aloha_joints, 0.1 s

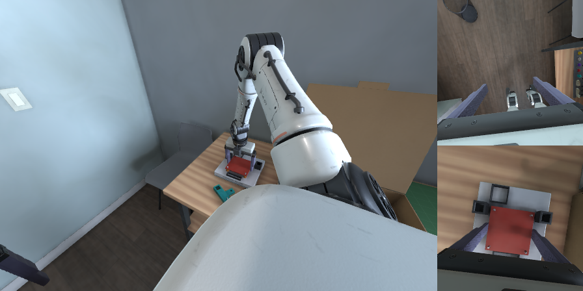R joints -47 138 -36 93 -11 18 46, 307 -646 61, 0 -21 -98, -100 -3 0, 119. L joints 85 25 -79 92 -94 99 -115, 479 95 192, 0 0 -100, 0 -100 0, 128. Torso joints 403. Base. Head -60 34. Camera 114 -77 590, 41 -72 -57, -87 -50 0
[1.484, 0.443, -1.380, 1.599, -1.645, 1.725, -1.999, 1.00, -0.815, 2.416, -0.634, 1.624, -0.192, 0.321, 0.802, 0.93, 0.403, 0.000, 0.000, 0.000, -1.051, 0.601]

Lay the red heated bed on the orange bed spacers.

[1.484, 0.442, -1.381, 1.598, -1.646, 1.725, -1.999, 1.00, -0.830, 2.410, -0.626, 1.618, -0.191, 0.314, 0.804, 0.84, 0.403, 0.000, 0.000, 0.000, -1.049, 0.601]
